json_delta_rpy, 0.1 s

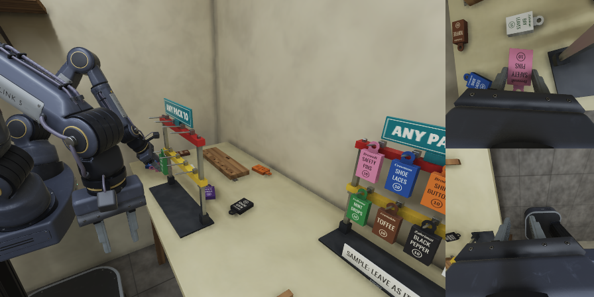R 292 -510 224, 0 0 -100, -100 -5 0, 40. L 517 105 69, 53 11 -84, -23 -94 -27, 50. Base. Camera 300 -921 559, 45 81 -38, 87 -49 -2

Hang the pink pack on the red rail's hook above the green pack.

{"left": {"position": {"x": -2.0, "y": 3.2, "z": 5.6}, "rotation": {"roll": 3.5, "pitch": 0.0, "yaw": -2.3}, "grip": 0.42}}
